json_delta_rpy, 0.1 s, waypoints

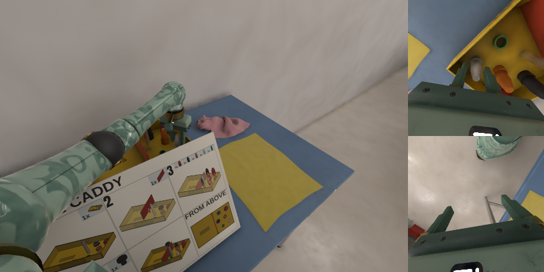R 304 -301 231, 0 0 -100, 0 100 0, 110. L 587 375 52, 0 2 -100, -9 100 1, 37. Base. Head 26 41. Camera 129 35 562, 68 33 -66, 43 -90 0

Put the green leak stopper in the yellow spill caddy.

{"right": {"position": {"x": 1.5, "y": 0.5, "z": 1.1}, "rotation": {"roll": -0.1, "pitch": 0.0, "yaw": 0.0}}, "left": {"position": {"x": 3.7, "y": 6.2, "z": 8.0}, "rotation": {"roll": 0.0, "pitch": 0.2, "yaw": -0.3}}, "base": {"forward": -0.3, "left": 0.2, "turn_left": 0.0}, "head": {"pan": -0.8, "tilt": 0.0}}
